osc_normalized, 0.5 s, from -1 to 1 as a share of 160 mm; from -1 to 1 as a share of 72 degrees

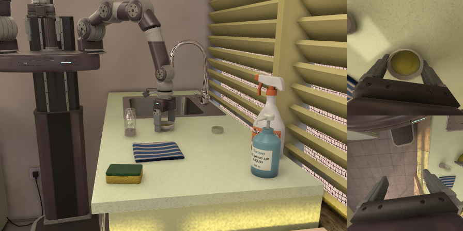R 287 6 1288, 0 0 -100, 0 100 0, 94. L 393 457 927, -1 -1 -100, -63 77 0, 83. Camera 1645 145 1315, -93 26 -26, 27 96 0

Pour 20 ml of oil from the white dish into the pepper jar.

[0.000, 0.000, 0.000, 0.000, 0.000, 0.000, -1.00, -0.005, 0.000, 0.000, 0.000, 0.000, 0.000, -0.69]
